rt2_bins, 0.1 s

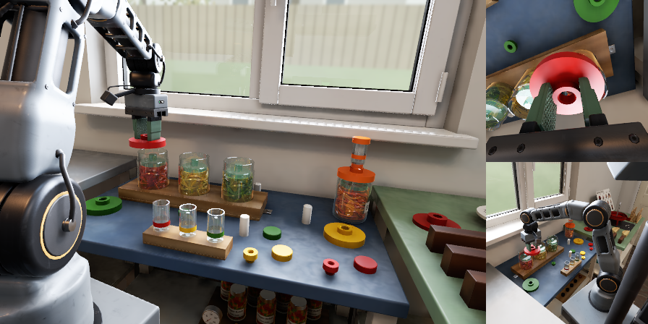R 473 173 190, -1 -1 -100, 2 100 -1, 32. Base. Camera -116 -356 338, 88 38 -27, 41 -91 5

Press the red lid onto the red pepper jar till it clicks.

0 136 133 128 128 128 128 201 128 128 128
